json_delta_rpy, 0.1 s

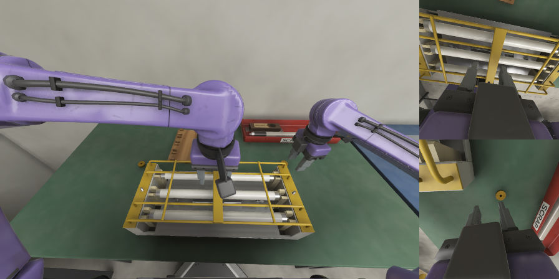R 430 -316 63, -1 0 -100, 99 12 -1, 42. L 314 -12 158, 1 0 -100, -5 -100 0, 49. Base. Head 0 46. Camera 131 -1 489, 70 0 -72, 0 -100 0

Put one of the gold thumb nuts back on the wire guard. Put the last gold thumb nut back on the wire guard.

{"right": {"position": {"x": 4.4, "y": 1.7, "z": -3.2}}, "left": {"position": {"x": 9.8, "y": 19.7, "z": 2.3}, "rotation": {"roll": -0.1, "pitch": -0.2, "yaw": -2.5}, "grip": 0.48}}
